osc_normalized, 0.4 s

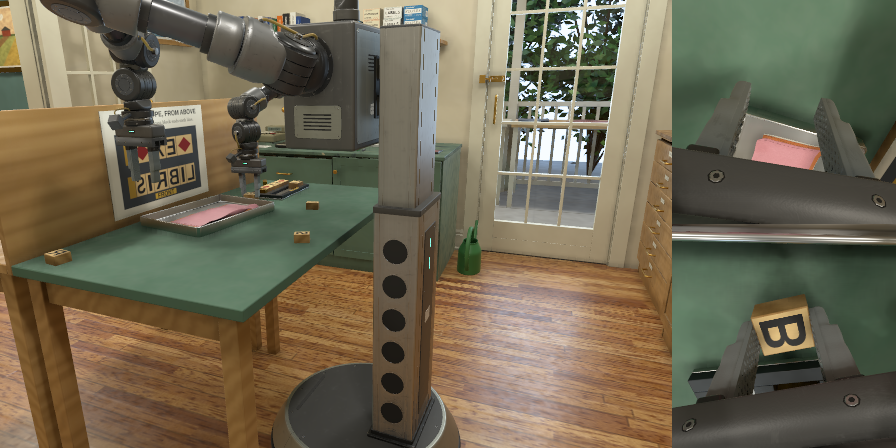R 497 -192 30, 0 0 -100, 99 15 0, 39. L 431 320 182, 0 0 -100, 100 1 0, 51. Base. Camera -444 1141 384, 40 -87 -28, -91 -42 -1

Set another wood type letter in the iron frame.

[-0.007, -0.022, 0.201, 0.001, -0.002, 0.286, 0.34, 0.000, 0.000, 0.000, 0.000, 0.000, 0.000, 0.08, 0.000, 0.000, 0.000]
